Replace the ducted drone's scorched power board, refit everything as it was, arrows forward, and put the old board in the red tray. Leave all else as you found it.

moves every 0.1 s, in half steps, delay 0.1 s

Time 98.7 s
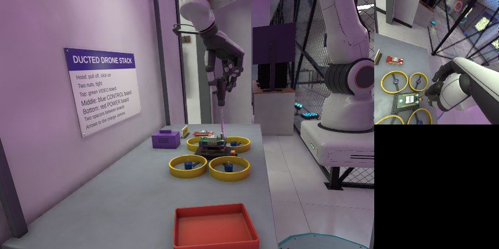C514 R532519453499600501586500551047t521532677i533600678m509600678r486557594l469556584e607434437

R502500500496604497500
R504498503496604499500t500501500i500499500m500499500
R502500502496600499500
R504498503496596499500t500506499i500497499m500497499r500500499l501500499
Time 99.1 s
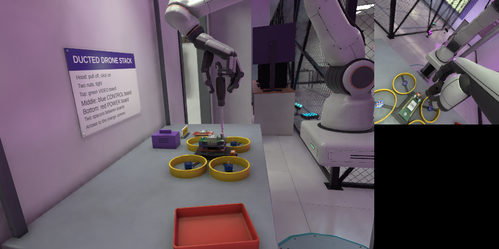C514 R532519453500600501597500476045t522533677i533600678m509599678r486557594l469556584e599438444

R504496503496586501500t500505500i500496500m500496500r499500500l501500500
R504496501498570502500t500505499i500498499m500498499r500500499
R502496500498550502500t500499500i500500501m500499500r500500501
R502496500498528502500t500503500i500496500m500496500
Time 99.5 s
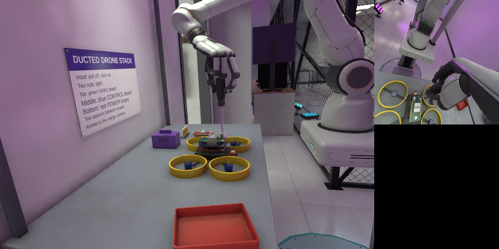C514 R533519453501600501571500430037t522538676i533597678m509596677r486557593l470556584e603436448

R502496500497512504500i500497501
Ri500495500m500496501
Rt500504500i500495500m500496500
Ri500494500m500495500
